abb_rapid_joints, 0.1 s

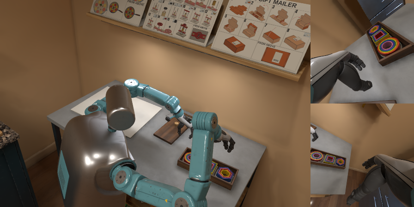R joints 145 63 -67 97 95 -116 35, 436 -363 390, 0 0 -100, 100 0 0, 96, tips 15 -12 123, 21 106 124, 4 106 125. L joints 114 31 -95 96 81 -56 28, 600 54 86, 0 0 -100, -75 66 0, 46, tips 15 -16 124, 24 -77 125, 6 -78 125. Torso joints 166. Base. Camera -149 -897 1110, 40 72 -56, 89 -45 6
T_ROB_R: MoveAbsJ [145.4,63.2,-66.7,96.8,95.0,-115.8,35.1], vmax, fine, tool0;
T_ROB_R: g_MoveTo 96.0;
T_ROB_R: Set_thumb [15.0,-12.0,123.1];
T_ROB_R: Set_index [21.2,105.6,124.3];
T_ROB_R: Set_middle [4.0,106.3,125.3];
T_ROB_L: MoveAbsJ [114.1,31.2,-94.7,95.6,81.1,-55.5,27.8], vmax, fine, tool0;
T_ROB_L: g_MoveTo 46.5;
T_ROB_L: Set_thumb [15.1,-15.8,124.5];
T_ROB_L: Set_index [23.9,-77.0,125.2];
T_ROB_L: Set_middle [6.5,-77.5,125.3];
Set_torso [166.5];
Set_base [0.0,0.0,0.0];

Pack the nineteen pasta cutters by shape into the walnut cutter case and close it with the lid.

T_ROB_R: MoveAbsJ [145.4,63.2,-66.7,96.8,94.9,-115.8,35.1], vmax, fine, tool0;
T_ROB_L: MoveAbsJ [116.4,32.7,-97.3,98.4,75.6,-57.7,41.1], vmax, fine, tool0;
T_ROB_L: g_MoveTo 46.4;
T_ROB_L: Set_middle [6.5,-77.7,125.3];
Set_base [0.1,-0.2,0.0];
